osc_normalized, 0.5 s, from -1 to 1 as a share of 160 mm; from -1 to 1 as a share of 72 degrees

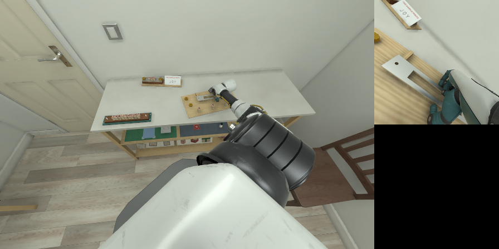R 394 -660 4, 0 -1 -100, 87 -50 0, 31, tips 16 15 108, 16 79 108, 6 44 74, -10 40 66, -21 39 59. Base. Head -43 58. Camera 43 -53 708, 38 -35 -85, -68 -73 0

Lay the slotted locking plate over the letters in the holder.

[0.002, -0.001, -0.004, 0.000, 0.000, 0.000, 0.80, 0.005, 0.083, -0.020, 0.010, -0.086, -0.023, 0.006, 0.000, -0.013, 0.000, 0.000, -0.013, 0.002, 0.000, -0.010, 0.000, 0.000, 0.000, 0.000, 0.000]
